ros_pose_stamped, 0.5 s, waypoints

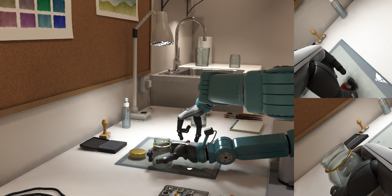R 574 299 37, -8 97 -21, 100 9 0, 34, tips 14 21 123, 21 73 124, 3 68 124. L 726 86 35, 0 0 -100, -76 -65 0, 28, tips 15 -15 125, 15 -73 126, 6 -44 74. Camera -363 756 424, 89 -41 -18, -41 -91 1
right_pose: {position: {x: 0.5738, y: 0.2992, z: 0.0372}, orientation: {x: -0.525, y: -0.573, z: -0.426, w: 0.464}}
right_gripper: {position: 0.0340}
right_thumb: {thumb_x: 0.0143, thumb_y: 0.0212, thumb_z: 0.1225}
right_index: {index_x: 0.0214, index_y: 0.0726, index_z: 0.1238}
right_middle: {middle_x: 0.0034, middle_y: 0.0678, middle_z: 0.1239}
left_pose: {position: {x: 0.7255, y: 0.0858, z: 0.0353}, orientation: {x: -0.908, y: 0.420, z: -0.001, w: 0.001}}
left_gripper: {position: 0.0278}
left_thumb: {thumb_x: 0.0151, thumb_y: -0.0155, thumb_z: 0.1246}
left_index: {index_x: 0.0151, index_y: -0.0729, index_z: 0.1257}
left_middle: {middle_x: 0.0062, middle_y: -0.0436, middle_z: 0.0741}

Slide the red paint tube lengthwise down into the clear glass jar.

right_pose: {position: {x: 0.5739, y: 0.2990, z: 0.0367}, orientation: {x: -0.527, y: -0.574, z: -0.424, w: 0.462}}
right_gripper: {position: 0.0188}
right_thumb: {thumb_x: 0.0183, thumb_y: 0.0523, thumb_z: 0.1140}
right_index: {index_x: 0.0200, index_y: 0.0557, index_z: 0.1212}
right_middle: {middle_x: 0.0042, middle_y: 0.0538, middle_z: 0.1170}
left_pose: {position: {x: 0.7257, y: 0.0853, z: 0.0236}, orientation: {x: -0.908, y: 0.420, z: -0.001, w: 0.001}}
left_gripper: {position: 0.0168}
left_thumb: {thumb_x: 0.0154, thumb_y: -0.0237, thumb_z: 0.1241}
left_index: {index_x: 0.0153, index_y: -0.0672, index_z: 0.1252}
left_middle: {middle_x: 0.0062, middle_y: -0.0436, middle_z: 0.0749}
